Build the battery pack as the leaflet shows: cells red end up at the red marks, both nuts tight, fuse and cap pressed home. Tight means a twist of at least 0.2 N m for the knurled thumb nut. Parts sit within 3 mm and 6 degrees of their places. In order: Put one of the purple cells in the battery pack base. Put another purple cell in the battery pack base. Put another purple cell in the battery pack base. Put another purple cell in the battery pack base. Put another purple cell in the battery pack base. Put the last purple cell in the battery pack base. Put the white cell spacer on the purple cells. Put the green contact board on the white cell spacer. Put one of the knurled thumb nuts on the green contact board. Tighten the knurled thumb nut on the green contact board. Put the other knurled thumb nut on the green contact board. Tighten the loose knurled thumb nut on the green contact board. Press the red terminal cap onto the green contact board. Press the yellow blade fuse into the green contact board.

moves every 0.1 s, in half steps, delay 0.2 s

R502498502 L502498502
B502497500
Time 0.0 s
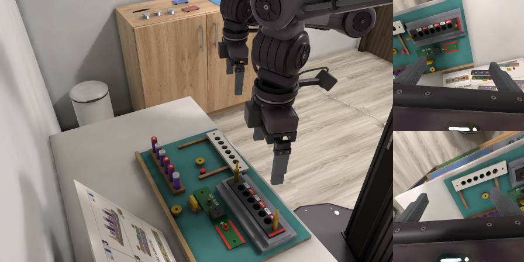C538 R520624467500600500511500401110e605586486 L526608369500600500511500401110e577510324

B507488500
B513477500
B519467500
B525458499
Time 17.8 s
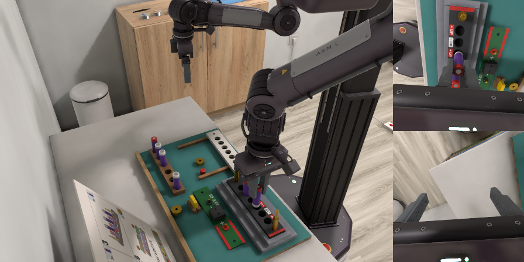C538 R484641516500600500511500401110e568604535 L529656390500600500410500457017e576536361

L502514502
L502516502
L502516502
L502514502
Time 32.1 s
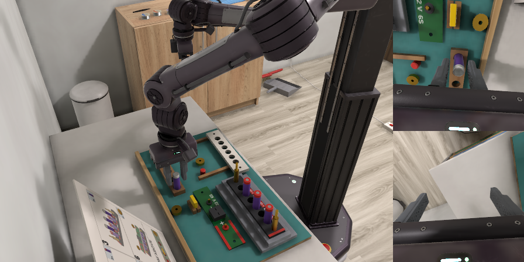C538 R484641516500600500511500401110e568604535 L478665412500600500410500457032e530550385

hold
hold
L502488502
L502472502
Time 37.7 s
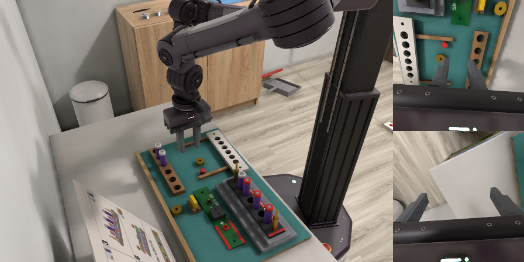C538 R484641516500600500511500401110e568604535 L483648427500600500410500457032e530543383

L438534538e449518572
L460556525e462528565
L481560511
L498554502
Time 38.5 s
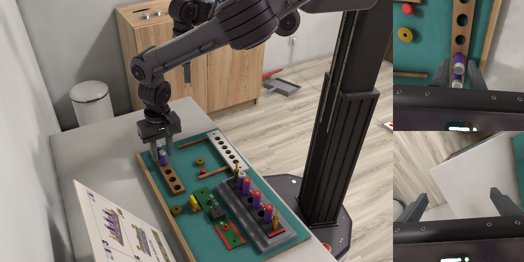C538 R484641516500600500511500401110e568604535 L467665435500600500410500457032e519553401

hold
hold
L502498502500500500468
hold
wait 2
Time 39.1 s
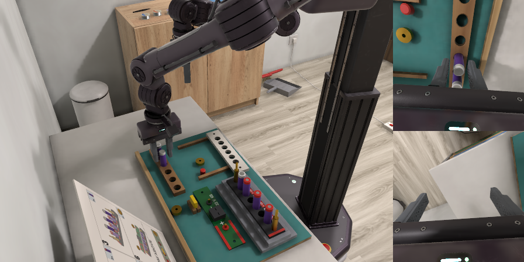C538 R484641516500600500511500401110e568604535 L467665435500600500410500457030e519553402

hold
hold
L502490500
L502472500
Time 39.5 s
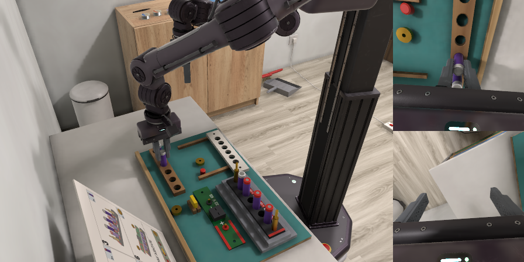C538 R484641516500600500511500401110e568604535 L467665435500600500410500457017e519553402

L504456500
L506448500
L519444489
L542444473
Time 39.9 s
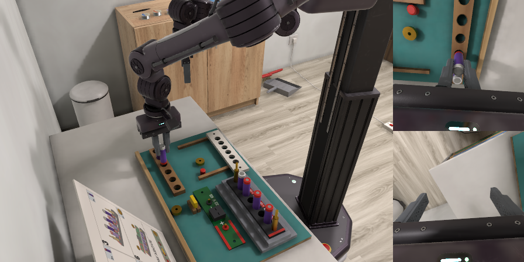C538 R484641516500600500511500401110e568604535 L468657435500600500410500457017e520549398

L563454460
L579470449
L586482444e560478436
L586484444
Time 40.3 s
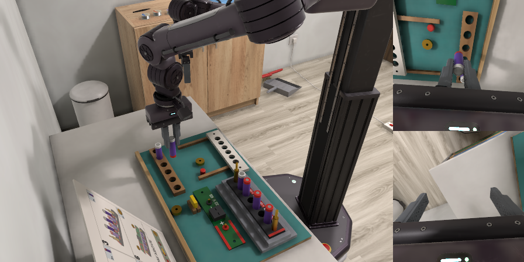C538 R484641516500600500511500401110e568604535 L480648426499600500410499457017e530543383

L586482444
L588482444
L586484444
L586484444
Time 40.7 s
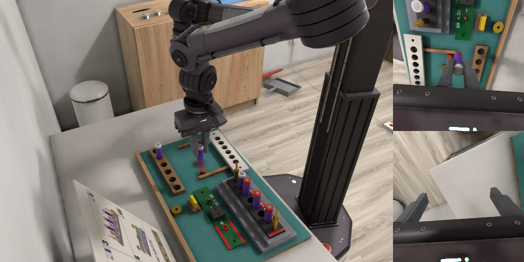C538 R484641516500600500511500401110e568604535 L500644413499600500410499457017e548538369

L586484444
L584486444
L573504453
L554536468
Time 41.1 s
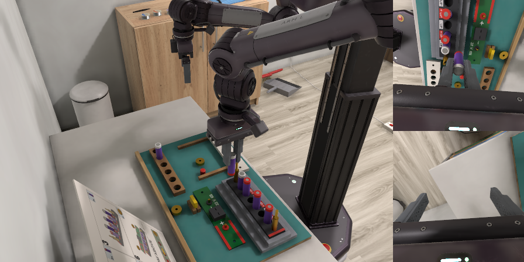C538 R484641516500600500511500401110e568604535 L519641400499600500410499457017e571535362

L533556482
L512558493
L502546500
L500528502
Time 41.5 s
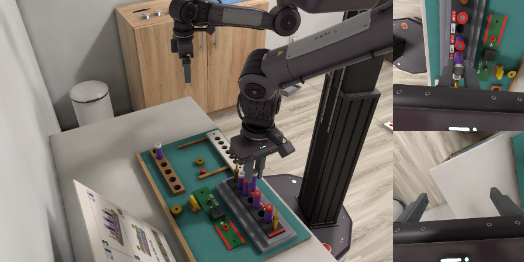C538 R484641516500600500511500401110e568604535 L526652395500600500410500457017e575536361

L502512502
hold
hold
hold
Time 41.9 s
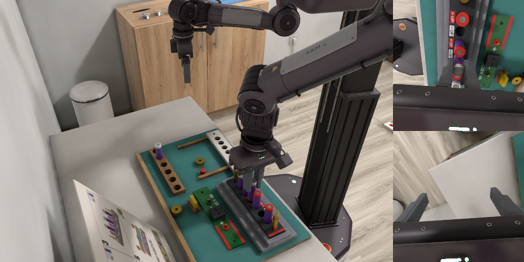C538 R484641516500600500511500401110e568604535 L526656395500600500410500457017e573538362

hold
hold
L502502504
L502506504
L502512504e480500503
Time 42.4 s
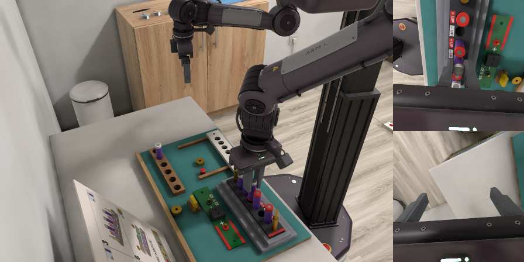C538 R484641516500600500511500401110e568604535 L526656395500600500410500457017e573538362

L502516502e482502503
L500516500
L502516502
L502508502
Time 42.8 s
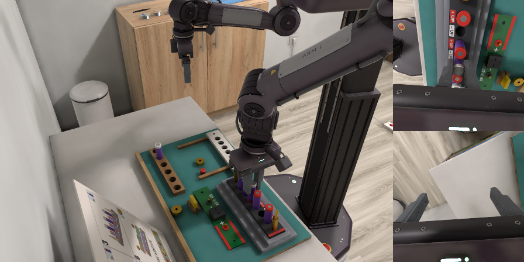C538 R484641516500600500511500401110e568604535 L526659395500600500410500457017e570538362

hold
hold
L502500502500500500515
hold
hold
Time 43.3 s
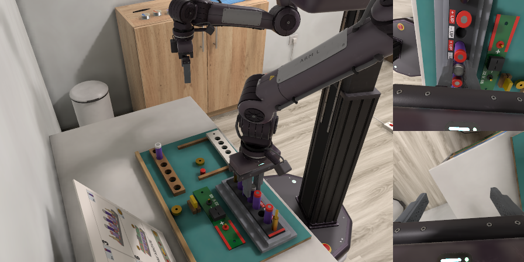C538 R484641516500600500511500401110e568604535 L526661395500600500410500457017e569539363

hold
hold
hold
hold
hold
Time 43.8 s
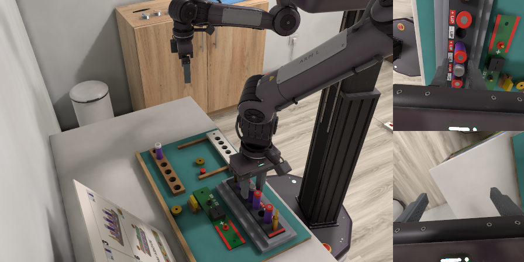C538 R484641516500600500511500401110e568604535 L526661395500600500410500457032e569539363

L502486502
L502468502
L496448504
L489432513
L472440526
